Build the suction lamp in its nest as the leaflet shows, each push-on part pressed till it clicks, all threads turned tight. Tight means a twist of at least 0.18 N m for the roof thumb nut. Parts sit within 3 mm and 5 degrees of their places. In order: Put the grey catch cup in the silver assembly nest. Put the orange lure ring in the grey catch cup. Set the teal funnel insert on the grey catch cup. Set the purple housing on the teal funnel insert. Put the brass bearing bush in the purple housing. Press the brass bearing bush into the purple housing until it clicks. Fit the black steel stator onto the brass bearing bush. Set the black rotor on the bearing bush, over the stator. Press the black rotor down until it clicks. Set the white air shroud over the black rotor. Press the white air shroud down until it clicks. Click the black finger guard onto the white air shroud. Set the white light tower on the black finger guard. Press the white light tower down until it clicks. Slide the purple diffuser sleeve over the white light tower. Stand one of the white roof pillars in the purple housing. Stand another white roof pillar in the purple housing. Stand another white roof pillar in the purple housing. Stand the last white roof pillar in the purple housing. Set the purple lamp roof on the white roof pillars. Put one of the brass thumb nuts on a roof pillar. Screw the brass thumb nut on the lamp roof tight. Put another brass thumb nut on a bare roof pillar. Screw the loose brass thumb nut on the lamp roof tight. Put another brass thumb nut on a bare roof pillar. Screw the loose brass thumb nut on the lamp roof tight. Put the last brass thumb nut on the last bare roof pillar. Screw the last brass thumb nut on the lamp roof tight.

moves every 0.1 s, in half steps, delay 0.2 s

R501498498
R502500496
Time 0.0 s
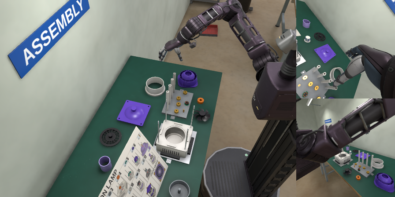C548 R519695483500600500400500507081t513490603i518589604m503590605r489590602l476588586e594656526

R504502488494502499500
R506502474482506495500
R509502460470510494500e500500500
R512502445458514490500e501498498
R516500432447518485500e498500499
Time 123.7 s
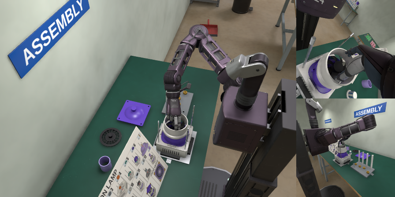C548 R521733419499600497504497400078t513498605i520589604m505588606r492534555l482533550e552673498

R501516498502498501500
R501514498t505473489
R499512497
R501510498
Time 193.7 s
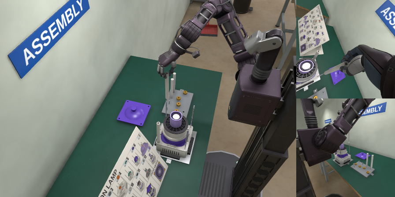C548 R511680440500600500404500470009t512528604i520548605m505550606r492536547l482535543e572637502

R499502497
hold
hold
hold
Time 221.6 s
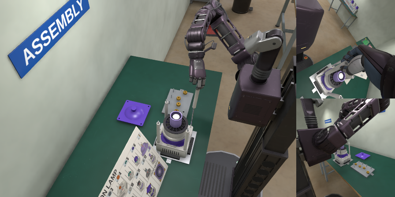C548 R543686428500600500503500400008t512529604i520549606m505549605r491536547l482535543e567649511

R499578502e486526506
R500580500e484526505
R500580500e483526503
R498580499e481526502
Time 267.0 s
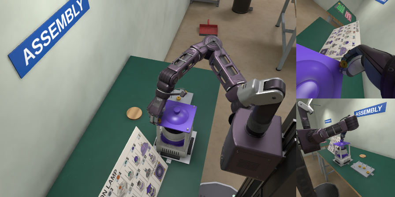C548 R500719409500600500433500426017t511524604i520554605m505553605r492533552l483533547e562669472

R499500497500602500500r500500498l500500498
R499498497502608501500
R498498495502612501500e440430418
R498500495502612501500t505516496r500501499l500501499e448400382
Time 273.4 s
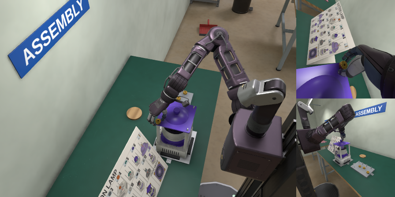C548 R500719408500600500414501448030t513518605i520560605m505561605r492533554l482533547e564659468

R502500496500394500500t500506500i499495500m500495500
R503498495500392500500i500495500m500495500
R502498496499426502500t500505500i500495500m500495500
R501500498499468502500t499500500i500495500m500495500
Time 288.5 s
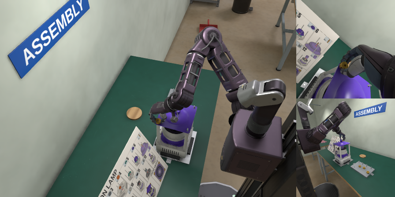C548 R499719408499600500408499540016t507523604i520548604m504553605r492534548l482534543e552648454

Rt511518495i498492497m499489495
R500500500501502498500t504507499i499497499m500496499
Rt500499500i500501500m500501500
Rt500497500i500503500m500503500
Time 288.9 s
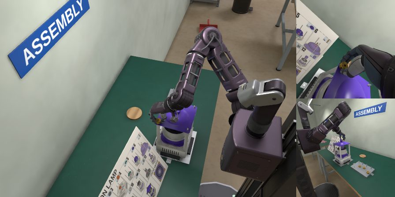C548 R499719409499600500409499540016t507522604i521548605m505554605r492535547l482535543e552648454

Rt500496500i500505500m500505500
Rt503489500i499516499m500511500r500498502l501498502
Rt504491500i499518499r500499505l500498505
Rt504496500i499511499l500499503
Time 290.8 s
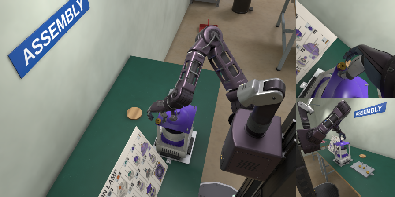C548 R499716409500600500409500541040t512513604i520566605m505566606r492534556l482533550e553646453

R502440496
R499460497
R499480497
R499494497
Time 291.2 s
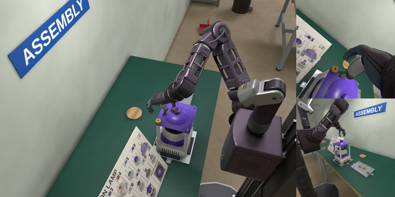C548 R500704409500600500409500541040t512513604i520566605m505566606r492534556l482533550e559642453

hold
hold
B499499500
B492497500
B479493500
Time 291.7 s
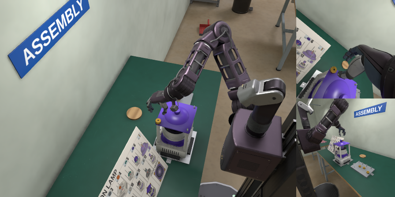C548 R499702409500600500409500541040t512513604i520566605m505566606r492534556l482533550e560641453

B465488499
B454484499
B448482499
B448482499
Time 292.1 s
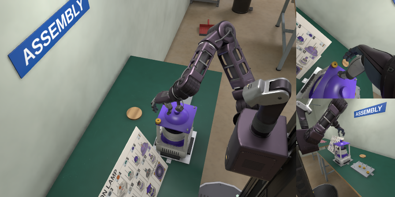C548 R507703409500600500409500541040t512513604i520566605m505566606r492534556l482533550e569641453

B451483499
B459486499
B472490499
B486495500
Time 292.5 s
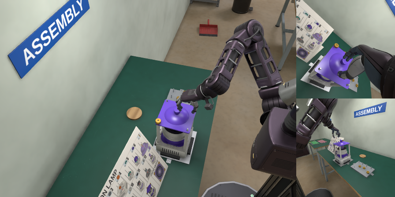C548 R533702409500600500409500541040t512513604i520566605m505566606r492534556l482533550e593641453

hold
hold
hold
hold
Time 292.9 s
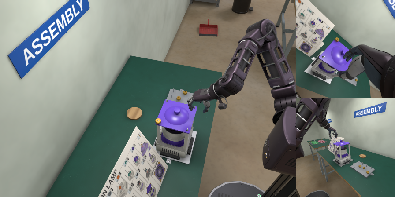C548 R541702409500600500409499541040t512513604i520566605m505566606r492534556l482533550e601641452

hold
hold
hold
R496506512500496500500m500499499
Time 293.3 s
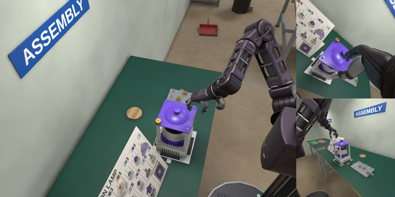C548 R540702409500600500409500541040t512513604i520566605m505566606r492534556l482533550e601641453

R496512529500490500500
R494524555500484500500
R492534579500478500500
R489538588500474500500
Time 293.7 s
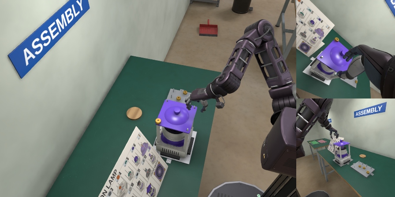C548 R540703412500600500408500538040t512513604i520566605m505565605r492534556l482533550e602644456

R489538593500472500500e555568559
R488538590502470501500e553574551
R490538591502472501500e547578544
R489538593500472500500
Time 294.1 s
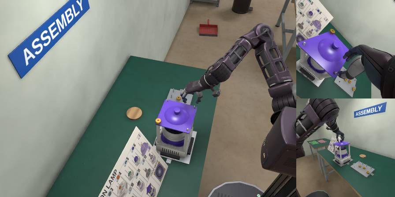C548 R538711431500600500402500521040t512513604i520566605m505565605r492534556l482533550e612658470

R489538593500472500500
R490538591502472501500
R490540591502472501500
R490548587502474501500
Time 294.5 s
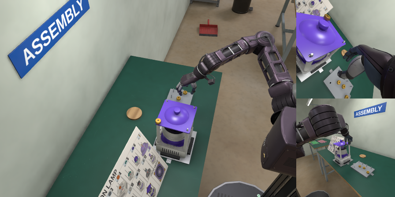C548 R536720452500600499400500500040t512513604i520566605m505565605r492534556l482533550e621672477

R490558578502476501500
R491572567503478499500
R493582555502482501500
R495592536502488501500e479534501
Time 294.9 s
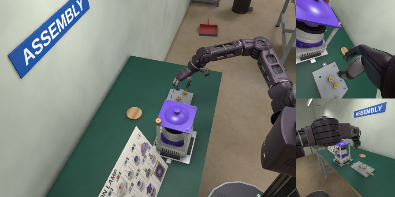C548 R534731471500600499402500480040t512513604i520566605m505565605r492534556l482533550e622680479

R498596521502492501500e476530499
R500596509
R502592501
R502570496
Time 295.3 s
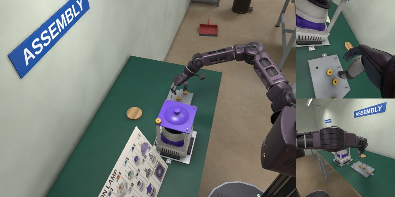C548 R532750480500600499404500471040t512513604i520566605m505565605r492534556l482533550e616688479

R501544498502500501500
R502522496
hold
hold
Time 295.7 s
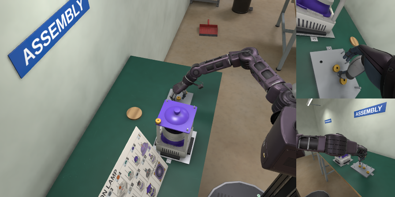C548 R532766481500600500405500470040t512513604i520566605m505565605r492534556l482533550e613695479

hold
hold
hold
R499496497
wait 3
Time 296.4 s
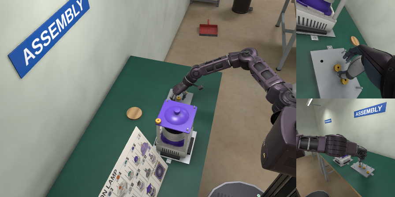C548 R532767480500600500405500470040t512513604i520566605m505565605r492534556l482533550e613695479

R501508498
R503520499
R503530499
R501530498
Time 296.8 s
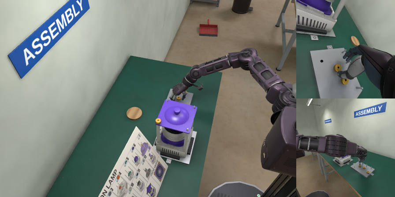C548 R532768480500600500405500470040t512513604i520566605m505565605r492534556l482533550e613695479

R502528496
R502522496
R501512498
hold
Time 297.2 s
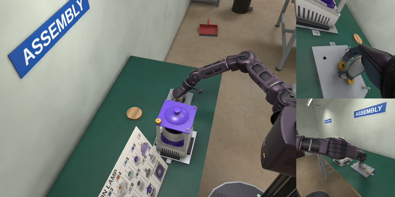C548 R533775480500600500405500470040t512513604i520566605m505565605r492534556l482533550e611699478

hold
Rt501506500i500494500m500495500
Rt501512500i500488500m500489500
Ri500489500m500489500
Rt500510500i500489500m500489500
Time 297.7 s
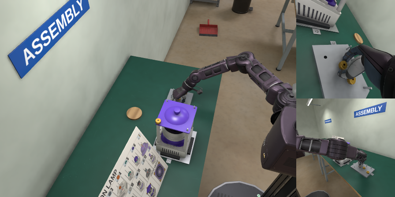C548 R533776481500600500405500470034t512516604i520562605m505562605r492534556l482533550e611700478

Rt500503500i500499500m500501500
Rt500504499i500499499m500499499r500500499l500500499
Rt501511497i499497499m500497498r500500497l500500498
Rt501513496i499494498m500493497
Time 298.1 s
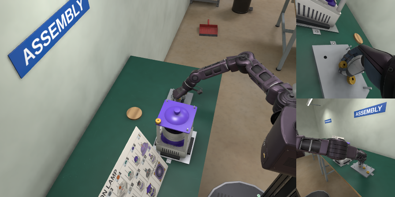C548 R533776481500600500405500470021t513522605i520555606m505555606r492534556l482533550e611700478

Ri499493498l500500498
Rt501514496i499491497m500491497r500500498l500500498
Ri499492498r500500498
R499492497r500500498l500500498
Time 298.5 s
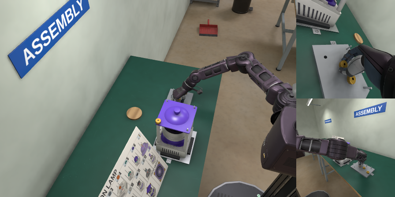C548 R533776481500600500405500470018t513524604i520554605m505555605r492534553l482533548e611700478

R500484496r500500498
R502474496
R501468498t502514496r500500498l500501498e505480503
R501476498
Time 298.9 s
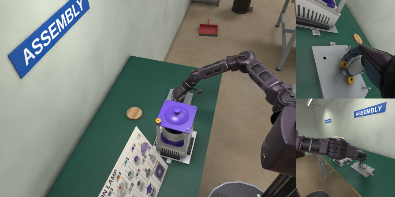C548 R532774480500600500405500470018t513523604i520554605m506554605r492534550l482533546e611699478

hold
Rr499501499l500501499
hold
R501496498
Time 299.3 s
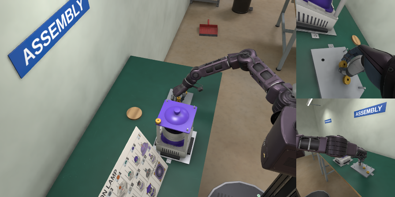C548 R533770481500600500405500470018t513523604i520554605m506554605r492534548l482535543e612696478

R501482498500494500500
R500464496500488500500r500501499
R502438492500478500500
R503416486500470500500
R505408478500466500500
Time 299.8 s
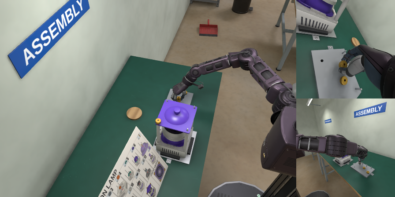C548 R533765480500600500407500464018t513523604i520554605m506554605r491535548l482535543e613696479

R506406470500464500500e503466499
R509412460500464500500
R509418451501464498500
R512422441501464498500
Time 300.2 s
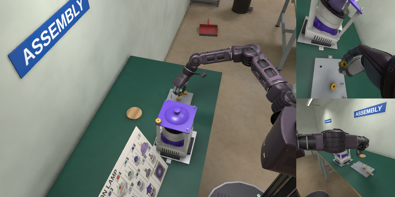C548 R533746475500600500419500442018t513523604i520554605m506554605r491535547l482535543e615690479

R512426432498464499500
R515430427498464499500
R515430422500464500500e486468493
R515430422500464500500
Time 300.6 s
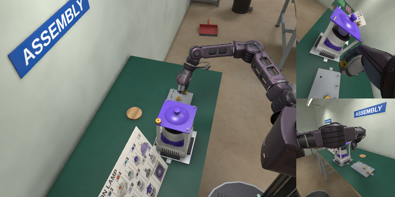C548 R536729463500600500437500422018t513523604i520554605m506554605r491535547l482535543e614684478

R515432422498464499500
R514436424498464499500
R515440427500464500500
R515452431500464500500
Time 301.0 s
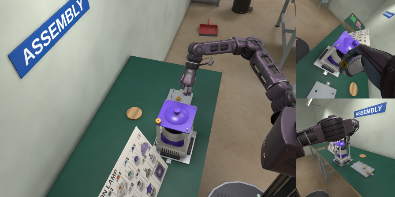C548 R539714446500600500461500408018t513523604i520554605m506554605r491535547l482535543e611678477

R512468437501464498500e471474483
R510490449498464499500e472478484
R506512461498466499500e475490487
R505526478500476500500e481500493
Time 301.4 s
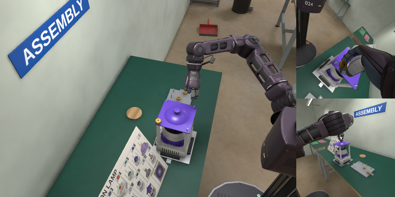C548 R541706432500600501487501401018t513523604i520554605m506554605r491535547l482535543e605672473

R503528490500484500500
R502518496
R501506498
hold
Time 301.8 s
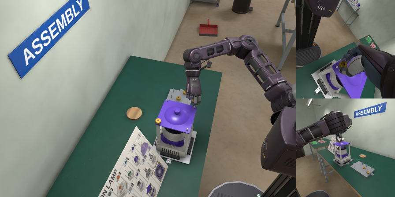C548 R542711429500600500504500400018t513523604i520554605m506554605r491535547l482535543e601672472

hold
R502506496
R502512496
R502516496
R502516496
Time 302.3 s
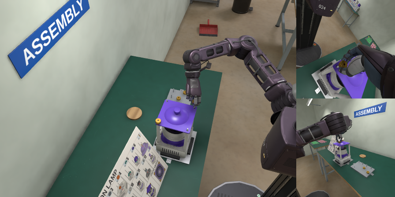C548 R542712429500600500504500400018t513523604i520554605m506554605r491535547l482535543e601673472

R504514497
R502512496
R501508498
R501506498
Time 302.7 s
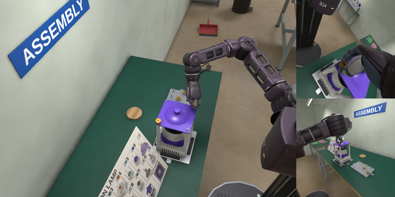C548 R543716428500600500504500400018t513523604i520554605m506554605r491535547l482535543e601674472

hold
hold
hold
R502504496
R502508496500506500500
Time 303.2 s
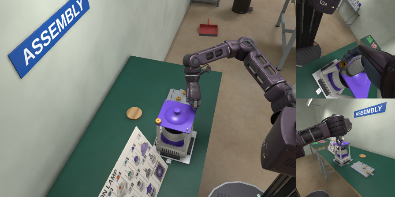C548 R543717429500600500504500400018t513523604i520554605m506554605r491535547l482535543e601675473

R501506498500546500500e534498513
R501500498502588501500
R502500496502606501500e574482517
R499500497500612500500
